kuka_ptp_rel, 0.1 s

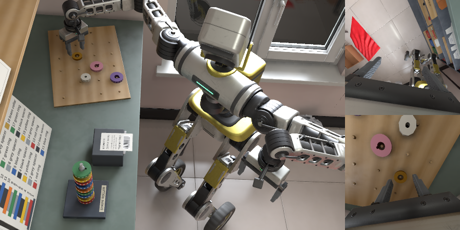R joints 99 119 -100 93 -94 88 -113, 178 -635 67, 0 0 -100, 100 -5 0, 53. L joints 13 104 22 126 124 -108 43, 260 338 285, 0 0 -100, 0 -100 0, 110. Torso joints 356. Base. Camera 917 488 1323, -50 -37 -78, -69 72 9

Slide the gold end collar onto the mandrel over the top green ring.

R: PTP_REL {A1 -0.09, A2 0.05, A3 -0.20, A4 -0.70, A5 0.06, A6 -0.34, A7 -0.74}
